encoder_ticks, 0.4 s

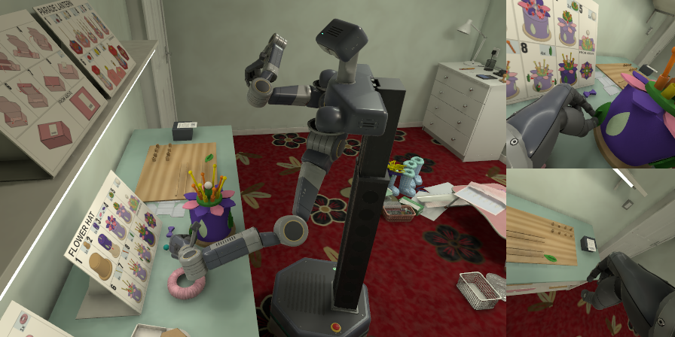R joints -22 102 55 105 -75 -106 -63, 432 -362 1218, 0 0 -100, 97 -26 0, 8, tips 15 30 125, 16 63 126, 6 44 74, -10 41 66, -22 39 60. L joints 65 51 -58 40 109 -81 -29, 517 366 893, -10 -85 -51, -99 11 1, 0, tips 15 -39 124, 16 -55 125, 6 -44 71, -10 -40 62, -22 -40 56. Torso joints 617. Base. Camera 130 1192 1730, 16 -84 -53, -98 -19 0
1800,3205,2674,3246,1191,836,1332,8,15,30,125,16,63,126,6,44,74,-10,41,66,-22,39,60,2784,2627,1392,2504,3287,1122,1717,0,15,-39,124,16,-55,125,6,-44,71,-10,-40,62,-22,-40,56,617,0,0,2048

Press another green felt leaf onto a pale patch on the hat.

1800,3205,2674,3246,1191,837,1333,8,15,30,124,16,63,126,6,44,74,-10,41,65,-21,40,59,2855,2635,1338,2621,3201,1135,1842,0,15,-40,123,16,-54,124,6,-44,71,-10,-40,62,-21,-40,56,616,0,0,2048
